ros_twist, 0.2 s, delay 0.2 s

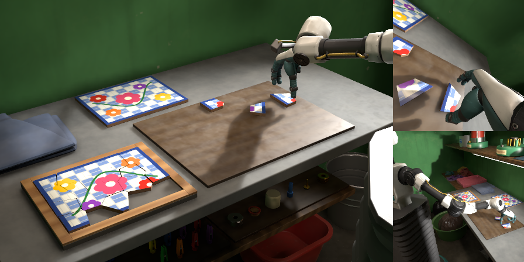R 350 -732 906, 0 0 -100, 59 -81 0, 82, tips 15 -2 125, 24 95 125, 6 95 125, -10 40 66, -21 39 59. Base. Camera 218 756 1599, 23 -84 -49, -97 -25 -1

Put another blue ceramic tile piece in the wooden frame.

twist: {linear: {x: -0.008, y: -0.003, z: -0.051}, angular: {x: 0.00, y: 0.00, z: 0.00}}
gripper: {position: 0.082}
thumb: {thumb_x: 0.000, thumb_y: 0.000, thumb_z: 0.000}
index: {index_x: 0.000, index_y: 0.000, index_z: 0.000}
middle: {middle_x: 0.000, middle_y: 0.000, middle_z: 0.000}
ring: {ring_x: 0.000, ring_y: 0.000, ring_z: 0.000}
little: {little_x: 0.000, little_y: 0.000, little_z: 0.000}
cmd_vel: {linear: {x: 0.000, y: 0.000}, angular: {z: 0.00}}
